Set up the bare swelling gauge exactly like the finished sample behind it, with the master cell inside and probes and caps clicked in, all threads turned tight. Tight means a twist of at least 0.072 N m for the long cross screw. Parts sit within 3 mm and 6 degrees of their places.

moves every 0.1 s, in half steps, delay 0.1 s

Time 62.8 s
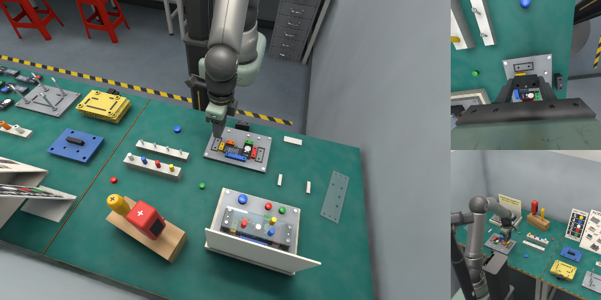C556 R502633360500600501530499595051e518508421

R492552497
R497546498
R498536499
R500520500
hold
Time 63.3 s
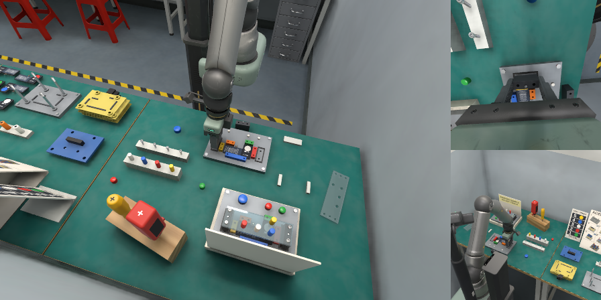C556 R500645359500600500528500596051e515513411

R499500502500498500500
hold
hold
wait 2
R500506500
R500512500
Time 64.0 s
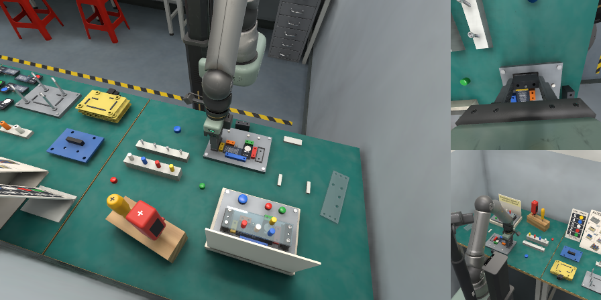C556 R500646359500600500527500596051e515514411

hold
hold
hold
R501500498500500500510
R500500500500500500507
R500500500
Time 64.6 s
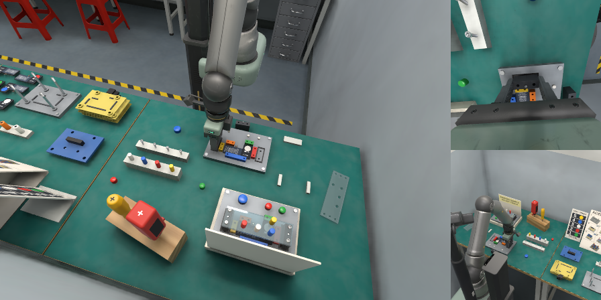C556 R500647359500600500527500596053e515515410

hold
R500488500
R500466500
R505454506500510500500
R515452513500528500500
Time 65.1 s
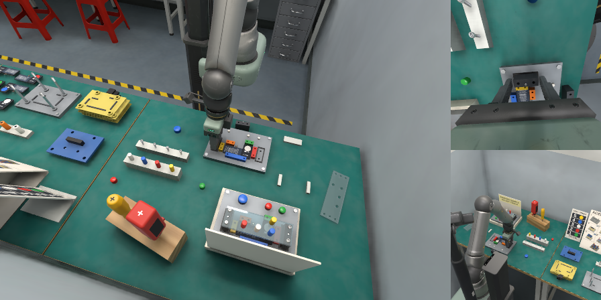C556 R500644359500600500527500596058e515513412

R528468524500548500504
R537492535500566500500
R543508539500576500500
R545512540500580500500
R545512540501582498500
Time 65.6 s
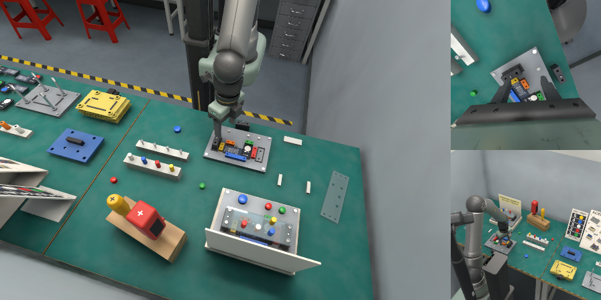C556 R508638367500600500570501572062e523508421

R545512540501582498500
R545512540500580500500
R542510538500576500500
R535512531500564500500
R524516521500544500500
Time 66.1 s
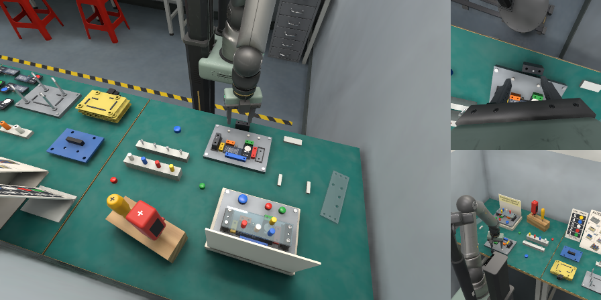C556 R521641378500600500600500503062e533506425

R513514513500522500500
R502506504500508500500
hold
hold
hold
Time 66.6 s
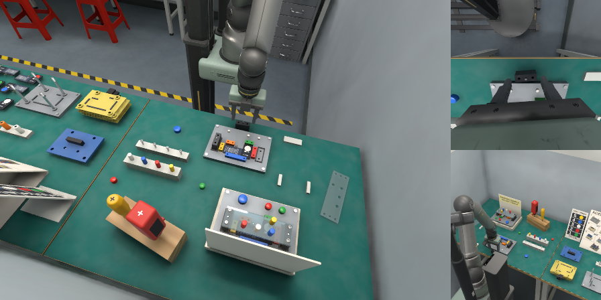C556 R524643381500600500598500481062e536507425

hold
R502516501
R502532501
R500536500
R500530500
R500518500
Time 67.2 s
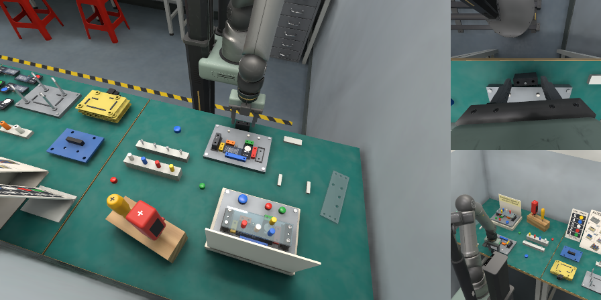C556 R524649381500600500598500482062e536509420

hold
hold
hold
R500500500500502500460
R500500500500502500460
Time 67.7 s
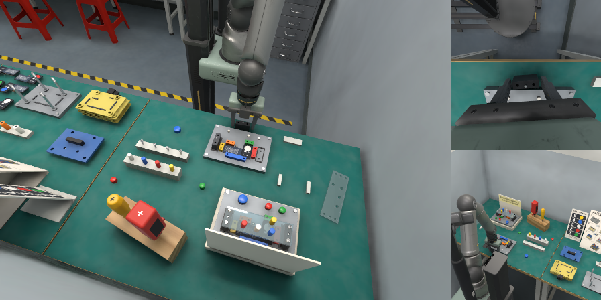C556 R524651381500600500598500481057e536510418

R500500500500500500490
R500500500500500500490
R500488500500500500490
R500466500500498500500
R502442497500492500500
R505424489500484500500
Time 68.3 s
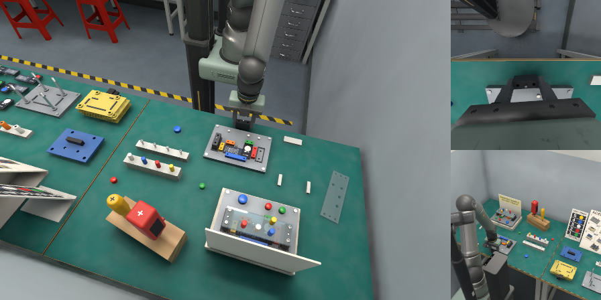C556 R524648381500600500598500482051e536509421

R510422475500468500500
R517428461500450500500
R519444450502436501500
R523464445502428501500
R523484441500424500500
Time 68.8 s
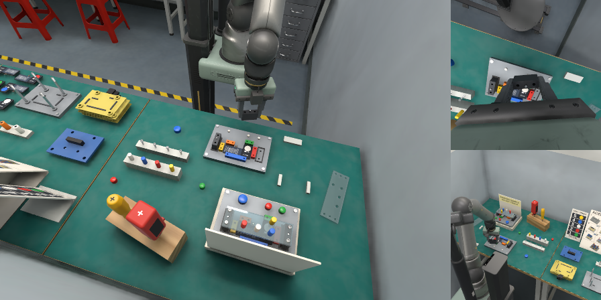C556 R527628373500600500598500519051e534503433

R523496441500422500500
R525504442500422500500
R525510442498422499500
R520524449498430499500
R517544458500442500500
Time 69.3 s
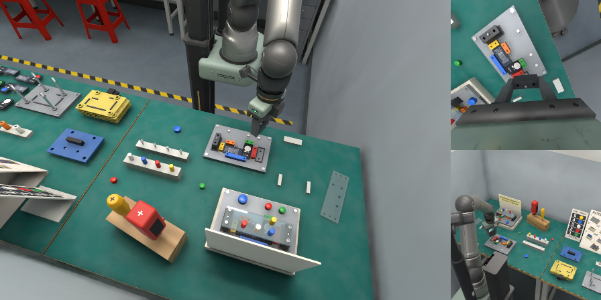C556 R534627357500600500559500581051e534507423

R514558469500458500500
R509562480498476499500
R501554491498488499500
R501544496
R501530498
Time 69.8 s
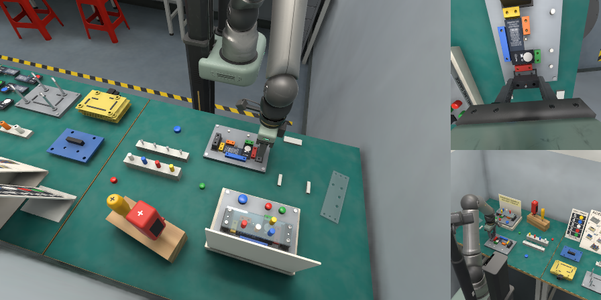C556 R537642349500600500528500596051e535516410

hold
hold
hold
hold
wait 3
R500508500
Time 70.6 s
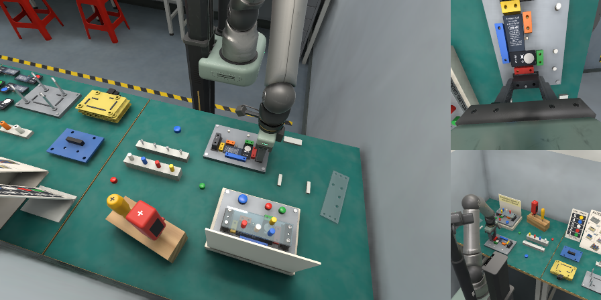C556 R537645349500600500528500596051e535517407

R500512500501498503500
R500510500
R500502500500500500500
hold
hold
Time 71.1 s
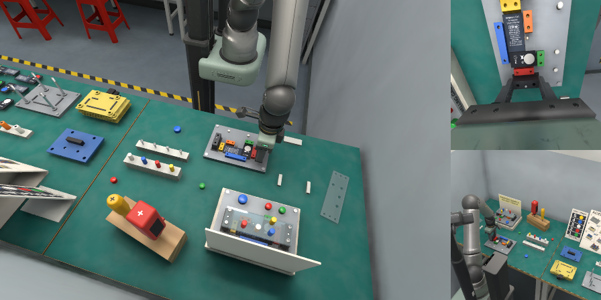C556 R537647349499600500527500596051e536518406

R500502500500500500510
R500502500500500500507
hold
hold
R500486500
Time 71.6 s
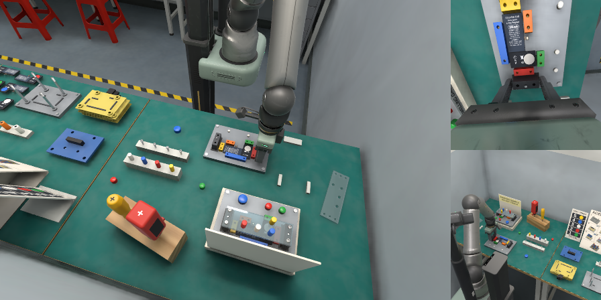C556 R537647349500600500527500596058e536518406

R500462500
R508442496500508500500
R522434486500520500500
R544452472500540500504
R568486457500564500500
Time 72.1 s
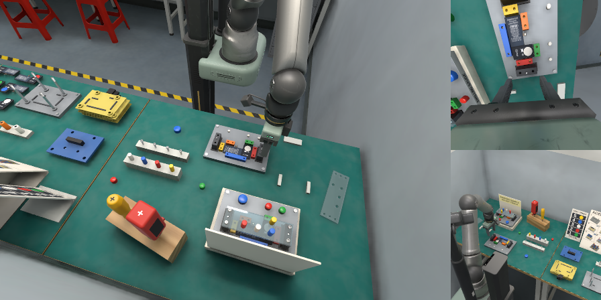C556 R540635347500600500538501592060e536514412

R586514445502580501500
R591524441500584500500
R590524443498584499500
R590524443498586499500
R591524441498586499500
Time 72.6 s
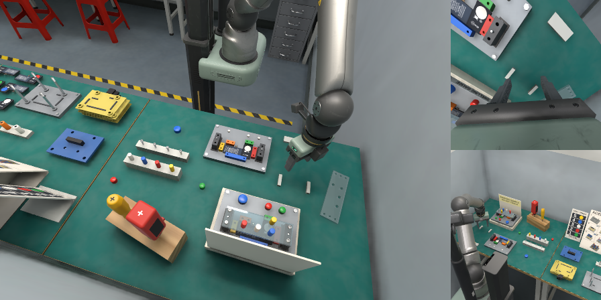C556 R564638332499600500591500541062e554525405

R591524441498584499500
R587524443498584499500
R586522445498582499500
R570524454498566499500
R544530472500542500500
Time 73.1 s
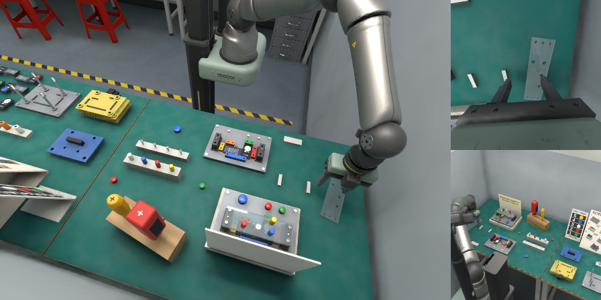C556 R588645316500600500593500464062e571546398

R519526486500522500500
hold
hold
hold
hold
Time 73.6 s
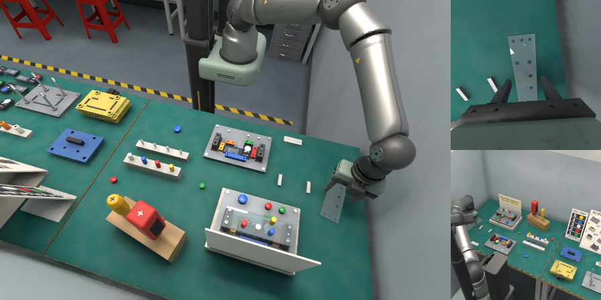C556 R592649313499600500587501451062e574555395

hold
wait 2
R502510504
R503518509
R504524508
R501524503
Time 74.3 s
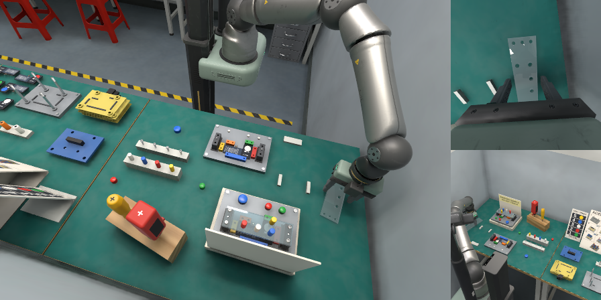C556 R592651314499600500587500451062e575555395

R500516500
hold
R500500500
hold
R500500500500500500460
R500500500500500500460
